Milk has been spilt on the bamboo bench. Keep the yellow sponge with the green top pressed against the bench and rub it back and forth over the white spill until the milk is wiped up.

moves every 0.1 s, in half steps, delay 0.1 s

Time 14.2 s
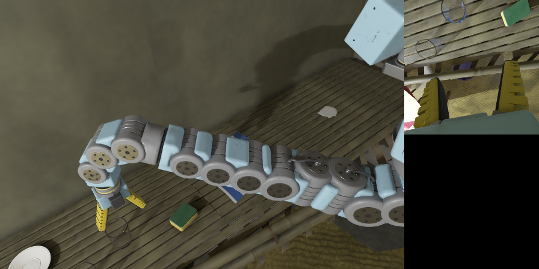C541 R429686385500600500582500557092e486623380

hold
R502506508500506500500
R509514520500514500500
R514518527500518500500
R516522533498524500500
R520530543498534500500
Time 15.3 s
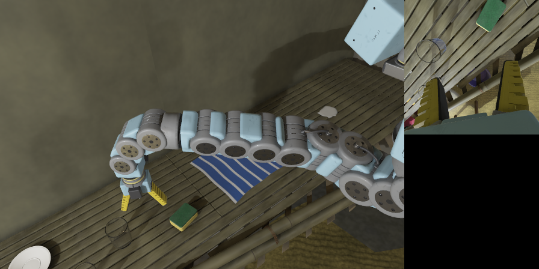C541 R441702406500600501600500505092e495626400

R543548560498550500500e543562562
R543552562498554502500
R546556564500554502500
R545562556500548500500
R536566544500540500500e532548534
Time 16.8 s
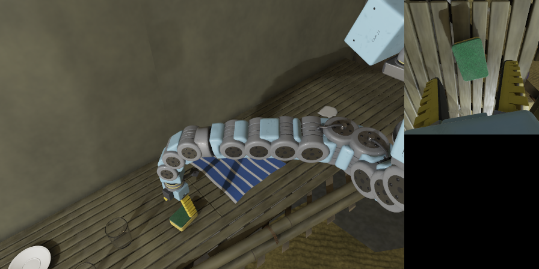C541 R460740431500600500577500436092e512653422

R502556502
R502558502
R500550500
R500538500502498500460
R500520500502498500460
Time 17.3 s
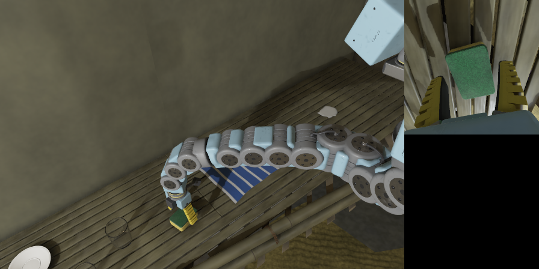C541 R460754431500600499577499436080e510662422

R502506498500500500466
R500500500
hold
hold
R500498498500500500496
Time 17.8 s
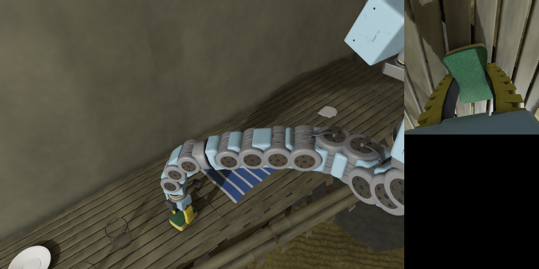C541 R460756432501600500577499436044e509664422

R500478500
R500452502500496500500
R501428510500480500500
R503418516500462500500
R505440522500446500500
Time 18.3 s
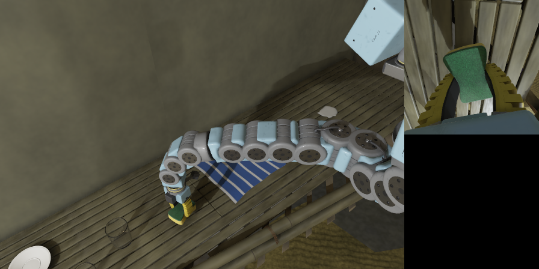C541 R460741433499600501586501449043e513654423

R505470526498434498500
R505486526498430498500
R506490528500430498500
R508490530500428498500
R506488528500428500500
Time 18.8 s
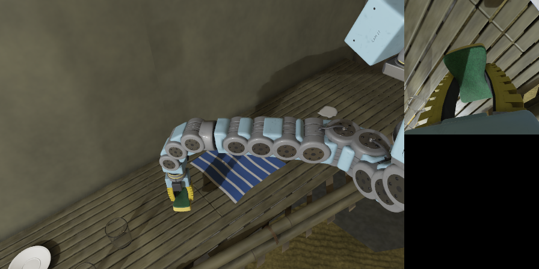C541 R462736439500600500600500506043e515654427

R505490526500432500500
R505490524500436500500
R505492520500448500500
R505496516500464500500
R502500506500482500500
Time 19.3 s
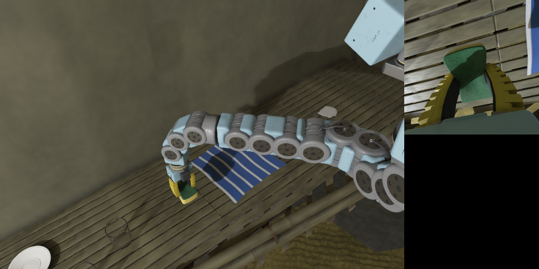C541 R464734446500600500580500560043e517654431

hold
hold
hold
hold
B502500495
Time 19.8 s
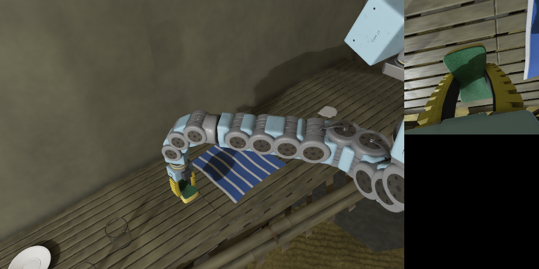C541 R464734446500600500577500564043e517655431

B505500487
B509500478
B512500470
B516501462
B519502454
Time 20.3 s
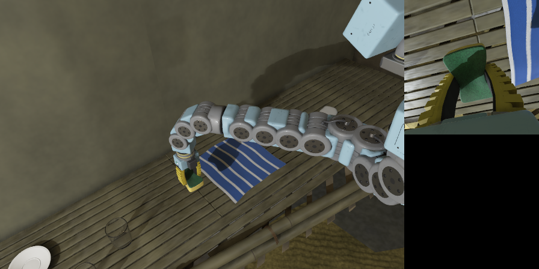C541 R470734462500600500582500557043e521654441

B522502446
B525503440
B528506435
B530508431
B532509426
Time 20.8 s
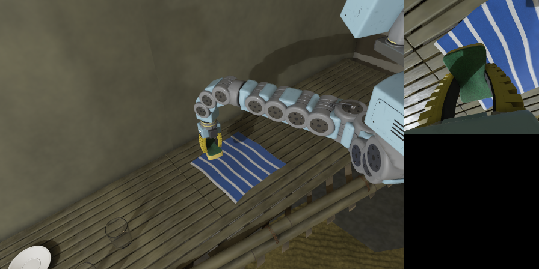C541 R493734504500600500593500537043e537655471

B532511423
B532514422
B532516421
B531518421
B529520422
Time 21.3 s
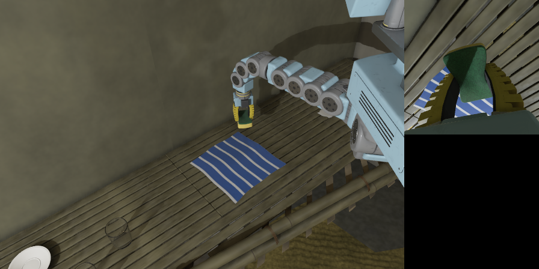C541 R537734554500600500600500505043e570655509

B527520425
B524520429
B521521433
R498500498 B518520438
B515518443
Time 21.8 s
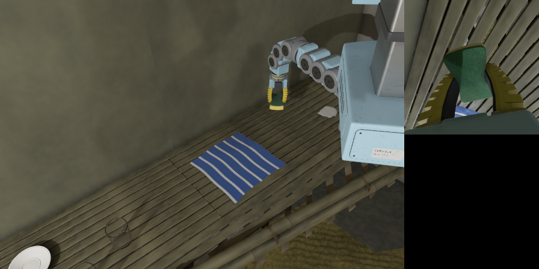C541 R574734577500600500598500480043e594655524

B512516450
B510514457
B508512465
B505510474
B503506483
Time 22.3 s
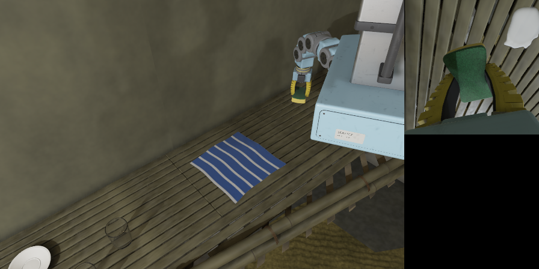C541 R601733585500600500593500463043e613655531

B502503491
hold
hold
hold
R504502498500498500500
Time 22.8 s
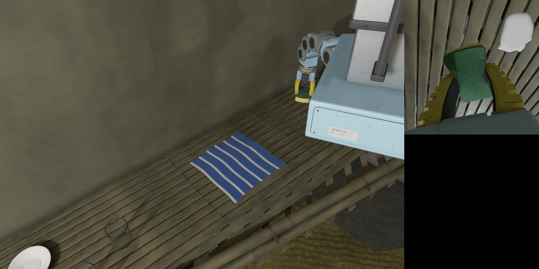C541 R605734586500600500592500461043e616654531

R518514491500490500500
R535530482500478500500
R551548475500468500500
R553560473500466500500
R537570478500476500500
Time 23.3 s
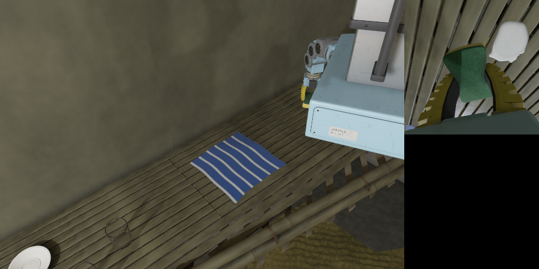C541 R614742581500600500598500479043e622657529

R517574489502488500500
R502562496
R502540500
R522518501502504500500
R548508493500510500500
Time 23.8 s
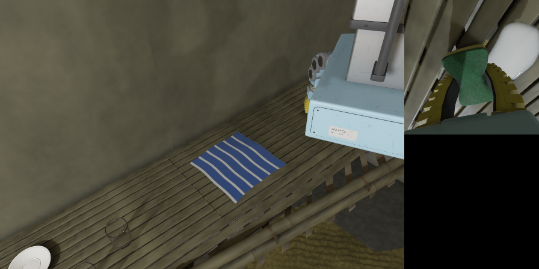C541 R618757579500600500599500488042e625666528

R575506486500514500500
R591506481500516500500
R597504477498518498500
R593504477498518498500
R579504482500514500500
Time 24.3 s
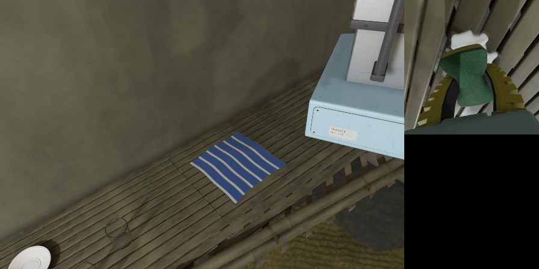C541 R639758575500600500597500474042e637665525

R558504491500510500500
R514504507500502498500
R469504520500494498500
R433504526500490498500
R409502527500486500500
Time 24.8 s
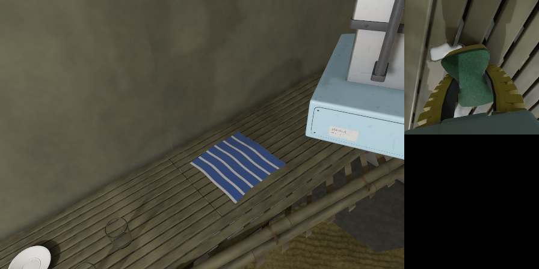C541 R644758576500600500596500472042e642665525

R401504521500484500500
R405504517500484500500
R417504521500486502500
R439504525500490502500
R487504523500498502500
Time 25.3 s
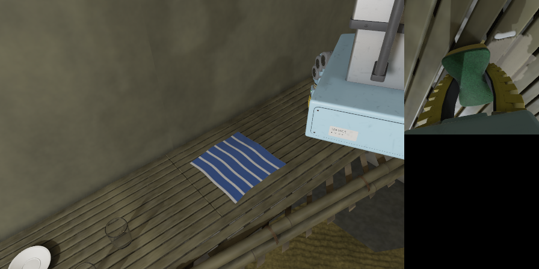C541 R621758583500600500599500486042e627668530

R535504514500506500500
R572502502502514500500
R594502489502516500500
R601504478500518500500
R597504477500518500500
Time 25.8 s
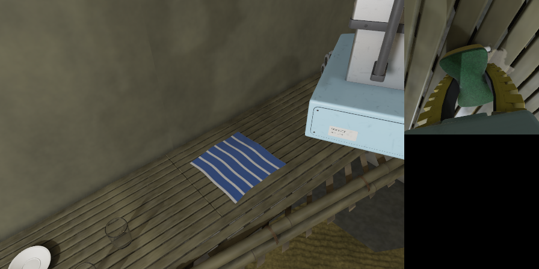C541 R635758583499600501597501478042e632670531

R583504479500514498500
R561504489498510498500
R514504505498502500500
R469504518500496498500
R433502526500490498500
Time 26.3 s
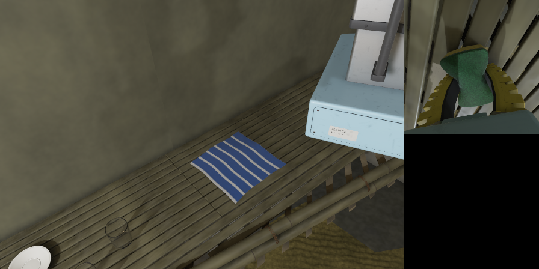C541 R649758581499600500595501470041e643671529

R409502527500486500500
R401504521500484500500
R403504517500484500500
R401504515500484502500
R402504511500484502500
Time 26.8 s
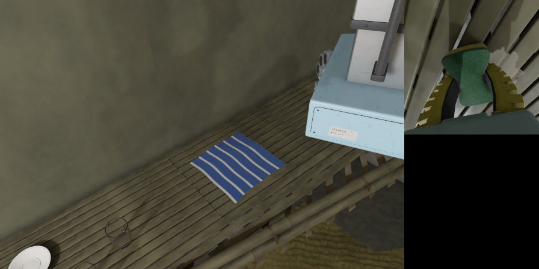C541 R626757588500600500599500484042e627673534

R416500509500488500500
R434496506500490500500
R460496502
hold
R496500498500500502500
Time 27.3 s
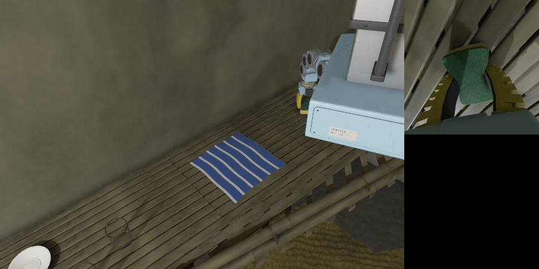C541 R610757590501600500600499493042e614673536

hold
hold
R498502500500500500540
R498502500500500500540
R498502500500500500540
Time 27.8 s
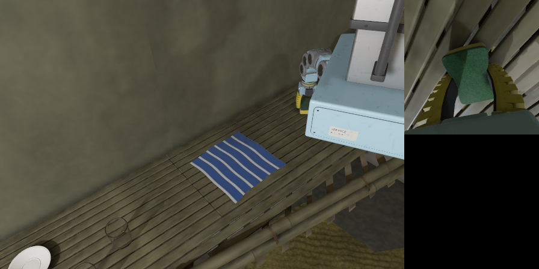C541 R610756590500600500600500493056e615673536

R500500500500500500528
hold
hold
R500498500
R500480500
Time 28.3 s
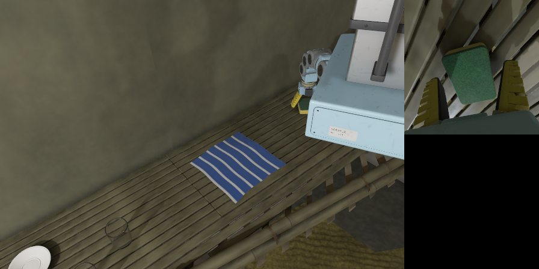C541 R610756590500600500600500493092e615673536

R500460500
R502438500
R502422500
R502416504
R502422500
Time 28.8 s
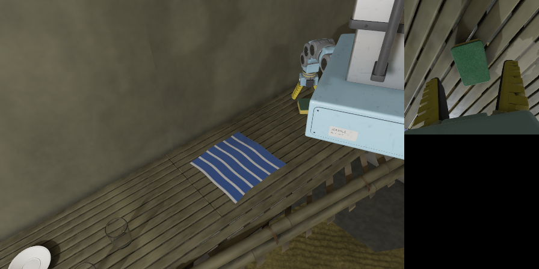C541 R609741590500600501600500493092e617665534

R500442498
R500462500e504468506
R500480500e504474506
hold
hold
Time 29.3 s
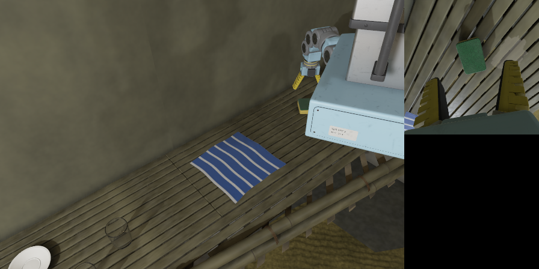C541 R610729590500600501600500493092e618655533

hold
hold
hold
hold
hold
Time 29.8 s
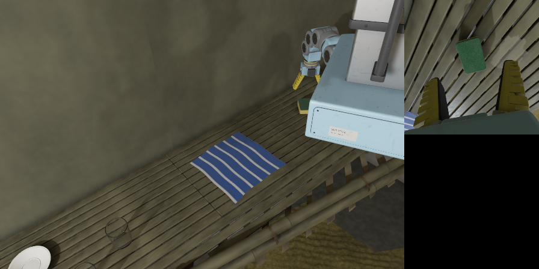C541 R610729590500600500600500493092e618655534

hold
hold
hold
hold
hold
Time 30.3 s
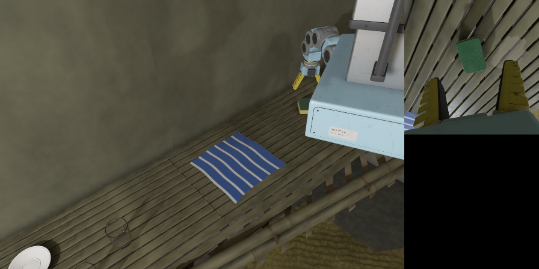C541 R610729590500600500600500493092e618655534

hold
hold
hold
hold
hold
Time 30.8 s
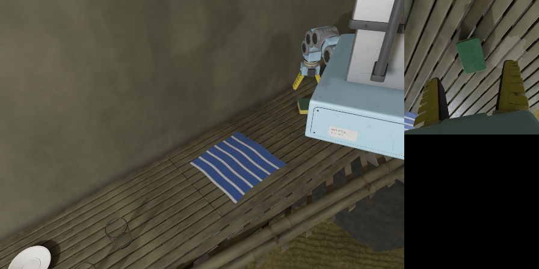C541 R610729590500600500600500493092e618655534

done
